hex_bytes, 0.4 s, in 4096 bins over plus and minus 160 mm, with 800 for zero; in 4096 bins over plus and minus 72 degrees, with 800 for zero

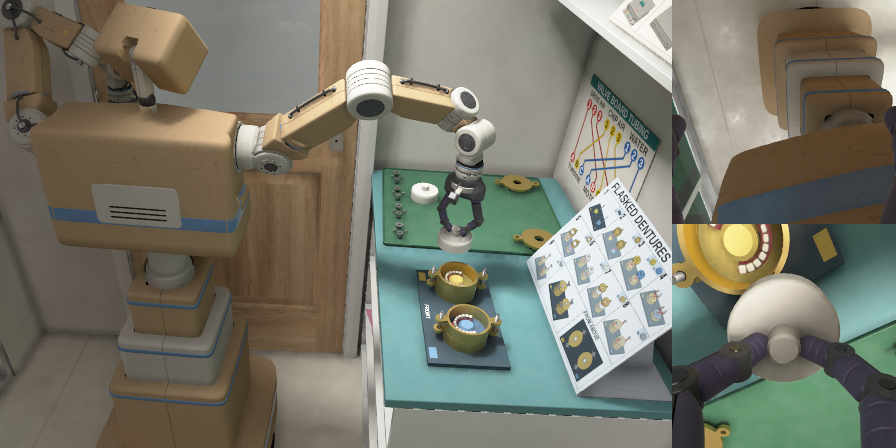R 313 752 1077, 0 100 1, -83 0 56, 17, tips 0 -17 145, 0 16 146. L -518 723 1352, 0 100 0, 100 0 -7, 126, tips 0 75 146, 0 -74 147. Base. Camera 895, 2 57 82, 100 -4 0

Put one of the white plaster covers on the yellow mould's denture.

A706208C5800800800FBE800800800800800800800800800800800800000800800800800800800800800800
